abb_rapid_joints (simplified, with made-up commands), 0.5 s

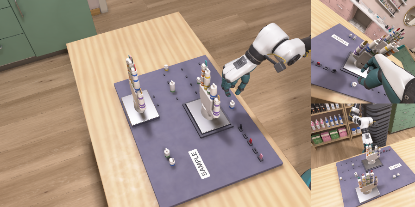R joints 8 35 101 22 -71 24, 489 -431 965, 4 1 -100, 96 -28 3, 7, tips 15 31 124, 16 62 126, 7 44 74, -10 40 66, -21 39 60. Torso joints 451. Base. Camera 1010 107 1783, -25 -60 -76, -87 49 -9
MoveAbsJ [7.9,34.7,101.2,21.7,-70.7,23.6], v10, fine, tool0;
g_MoveTo 6.6;
Set_thumb [15.0,31.3,124.2];
Set_index [15.5,62.1,125.6];
Set_middle [6.6,43.7,74.4];
Set_ring [-9.8,40.0,66.0];
Set_little [-21.0,38.9,59.8];
Set_torso [450.7];
Set_base [0.0,0.0,0.0];

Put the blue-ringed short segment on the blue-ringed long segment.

MoveAbsJ [3.6,36.3,95.7,25.6,-62.4,18.3], v150, fine, tool0;
g_MoveTo 6.5;
Set_thumb [15.0,31.4,124.2];
Set_index [15.4,62.2,125.6];
Set_middle [6.5,43.8,75.0];
Set_ring [-9.8,40.1,65.8];
Set_little [-20.8,38.8,59.9];
Set_base [-0.1,0.2,0.0];
